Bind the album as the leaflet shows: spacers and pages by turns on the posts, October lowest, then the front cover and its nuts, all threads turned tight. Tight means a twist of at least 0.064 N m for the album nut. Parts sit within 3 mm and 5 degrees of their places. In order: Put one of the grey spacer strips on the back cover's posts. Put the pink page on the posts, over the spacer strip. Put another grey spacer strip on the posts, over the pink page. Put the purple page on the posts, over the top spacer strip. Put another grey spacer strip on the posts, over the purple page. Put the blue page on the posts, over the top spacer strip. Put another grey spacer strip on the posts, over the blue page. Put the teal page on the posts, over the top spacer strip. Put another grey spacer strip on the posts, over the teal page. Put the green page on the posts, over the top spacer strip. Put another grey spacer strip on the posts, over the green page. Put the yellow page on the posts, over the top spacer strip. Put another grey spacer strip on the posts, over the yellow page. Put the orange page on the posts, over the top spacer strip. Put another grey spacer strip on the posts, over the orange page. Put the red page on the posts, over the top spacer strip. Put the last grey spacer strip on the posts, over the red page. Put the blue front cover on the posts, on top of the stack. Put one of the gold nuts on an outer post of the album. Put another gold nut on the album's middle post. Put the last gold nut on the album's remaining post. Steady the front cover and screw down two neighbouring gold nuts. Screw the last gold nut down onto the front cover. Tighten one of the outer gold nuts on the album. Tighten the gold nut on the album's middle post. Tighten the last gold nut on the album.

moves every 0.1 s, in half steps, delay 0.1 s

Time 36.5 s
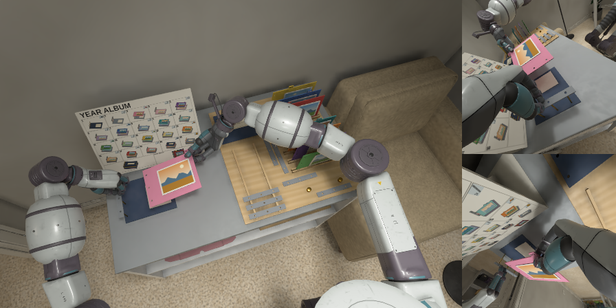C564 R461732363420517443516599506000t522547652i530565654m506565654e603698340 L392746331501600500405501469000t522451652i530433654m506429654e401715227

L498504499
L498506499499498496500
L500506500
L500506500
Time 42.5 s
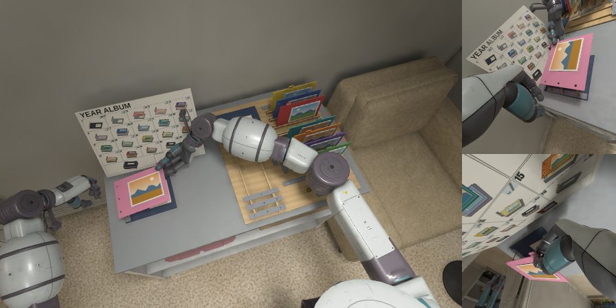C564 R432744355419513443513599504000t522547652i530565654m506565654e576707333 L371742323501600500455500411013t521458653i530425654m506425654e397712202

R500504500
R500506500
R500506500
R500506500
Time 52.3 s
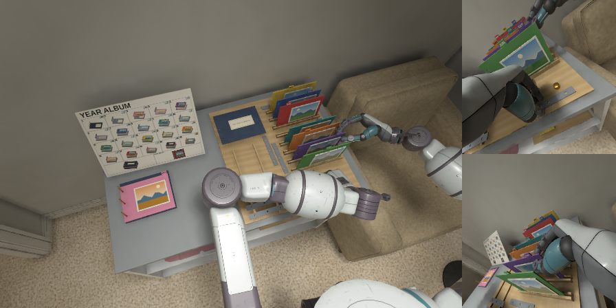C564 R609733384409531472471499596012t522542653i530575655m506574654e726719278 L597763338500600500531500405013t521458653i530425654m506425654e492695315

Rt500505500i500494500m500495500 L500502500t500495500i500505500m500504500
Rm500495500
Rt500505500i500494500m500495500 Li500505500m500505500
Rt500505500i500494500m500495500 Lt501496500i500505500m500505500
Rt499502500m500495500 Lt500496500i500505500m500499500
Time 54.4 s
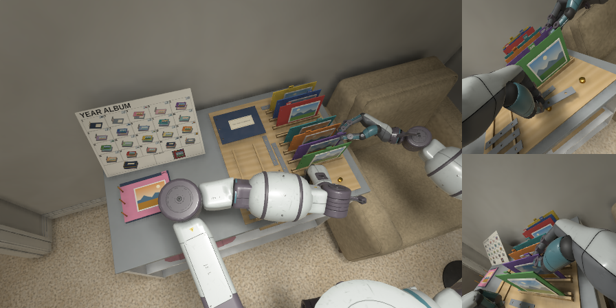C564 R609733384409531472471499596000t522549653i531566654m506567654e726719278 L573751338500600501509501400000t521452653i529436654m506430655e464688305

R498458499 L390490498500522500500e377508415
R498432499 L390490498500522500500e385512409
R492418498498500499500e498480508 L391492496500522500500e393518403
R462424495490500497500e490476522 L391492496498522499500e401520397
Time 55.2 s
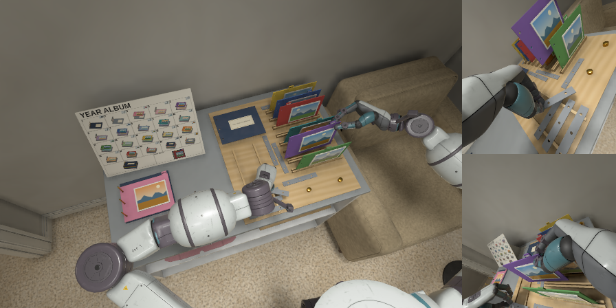C564 R593710382411532469471513595000t522549653i531566654m506567654e722712285 L527747336500600501476501403000t521452653i529436654m506430655e417694264

R392480484476502491500 L390492498500520500500
R392480486476502489500e448464564 L390492498500520500500e456514400
R390482485476502489500e444458565 L391494496498522499500e463510402
R390482483476502489500e438458565 L391492496500522500500e471514411
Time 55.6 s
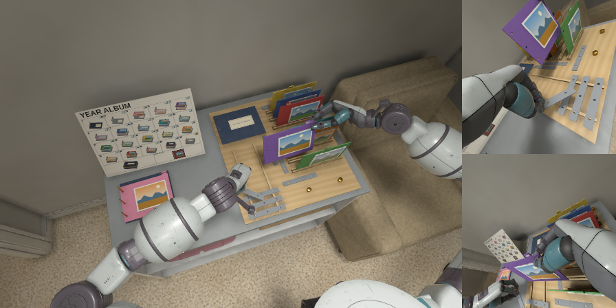C564 R570706379412532464474532591000t522549653i531566654m506567654e712707299 L504745335501600501461501408000t521452653i529436654m506430655e405698241

R392484484476504491500e432458564 L391492496500522500500e479512421
R392482486476504491500 L392492498499522502500
R392482486478502490500 L390492498499522502500
R392484486476502489500e415458559 L391494496498522499500
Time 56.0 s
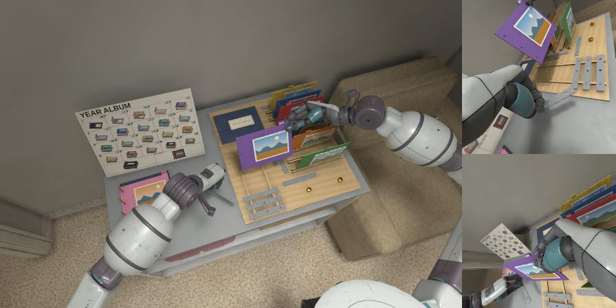C564 R547702375414532460479549584000t522549653i531566654m506567654e698698313 L480743335500600501446501416000t521452653i529436654m506430655e400700223

R392484484476502491500e412456554 L391492496498522499500
R392484484476502491500e407456550 L393492496499522502500e496504470
R392484484476502489500e401458547 L393492496499522502500e497500474
R392482484478502490500e397458541 L392488498500522500500e499498483
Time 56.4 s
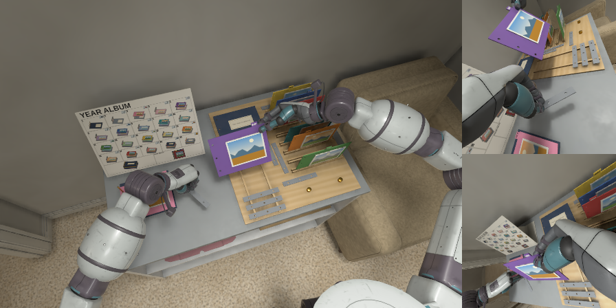C564 R524699372416531455484565574000t522549653i531566654m506567654e678689325 L457742334501600501433501426000t521452653i529436654m506430655e398703213

R390486483476504489500e393468538 L391494496498522499500
R390484485476504491500e391468531 L392492498498522501500e500496500
R392486486476502491500e388468526 L392494498499522502500e501502511
R394488486476502491500e386474521 L392492498499522502500e502504515
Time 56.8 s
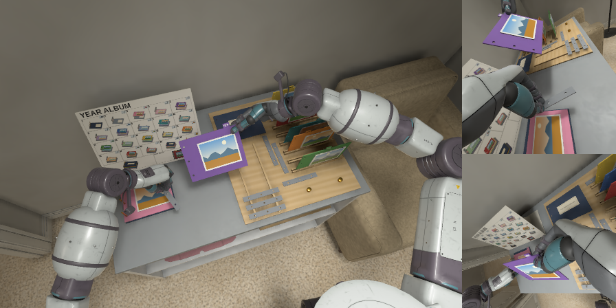C564 R501696368417529452491578561000t522549653i531566654m506567654e656681333 L434740333502600501422502438000t521452653i529436654m506430655e398703210

R392486484476502491500e383480516 L392492498498522501500e504500524
R392498484474504488500e380486513 L393492496497522503500e503496532
R394512484472504488500e379496509 L395496497499522504500e505496535
R402536487468504489500e384512506 L397500498499522502500e506494545
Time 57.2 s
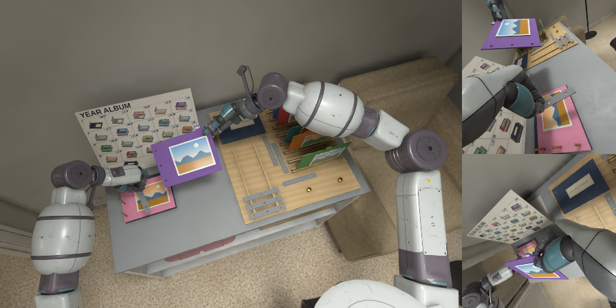C564 R478694365419526448499589545000t522549653i531566654m506567654e630677337 L411738332502600501412502452000t521452653i529436654m506430655e398703214

R414560488466504488500 L406506500498522501500
R443584494470504487500 L431516501497518503500
R470598498474502490500 L460526501497514503500
R492604500476502491500e475556507 L485526500497510503500
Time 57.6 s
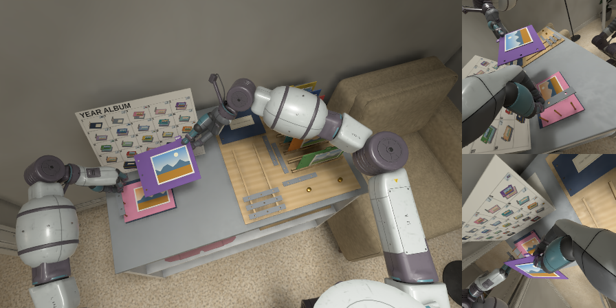C564 R462708363420521444509597524000t522549653i531566654m506567654e608683338 L393740331503600501406503465000t521452653i529436654m506430655e400703223

R499598498479502492500 L498520501499506504500
R501580498485502494500 L500512500
R501564498487502494500
R500542500490502497500
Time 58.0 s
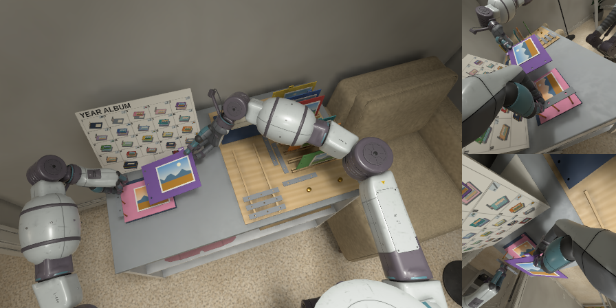C564 R461727363420518443514598510000t522548653i531566654m506567654e604695340 L392744332502600501405502469000t521452653i529436654m506430655e400704225

R500526500494500498500
R500514500
hold
hold
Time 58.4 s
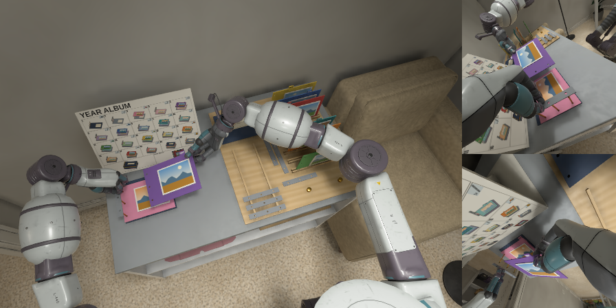C564 R461732363420516442516599506000t522548653i531566654m506567654e603699340 L392744332501600501405501468000t521452653i529436654m506430655e400704225

hold
L500506500
L500512500499500498500
Rt504524491 L501514498
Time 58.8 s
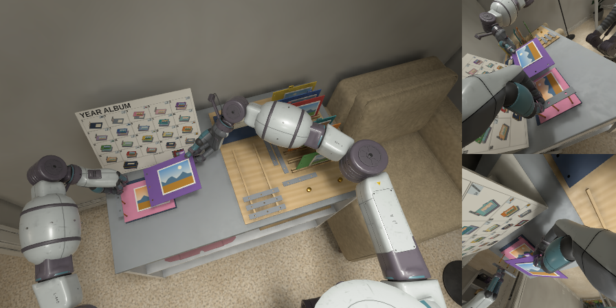C564 R461732363420517442516599506000t522548653i531566654m506567654e603699340 L392745331501600500405501468000t521452653i529436654m506430655e400704225

L501514498499500498500
hold
L500504500
L500504500
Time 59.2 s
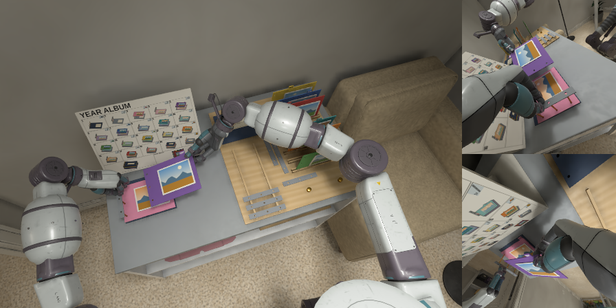C564 R461732363420517442516599506000t522549653i531566654m506567654e603699340 L392747331503600500405503468000t521452653i529436654m506430655e400705225

L500506500
hold
L500504500
hold
